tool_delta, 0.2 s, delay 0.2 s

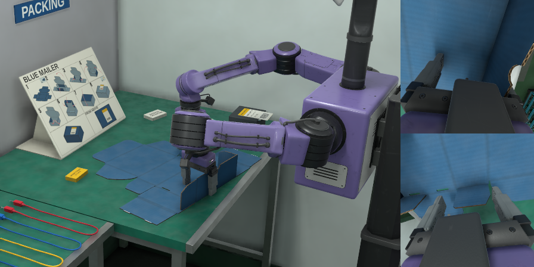R 1 865 1884, 4 100 -3, -80 5 60, 94. L 32 914 1686, 6 99 13, 80 2 -59, 89. Base. Camera 929, 2 40 92, 100 -4 0

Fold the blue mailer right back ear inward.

R500468483500500500500 L498496511496501500501
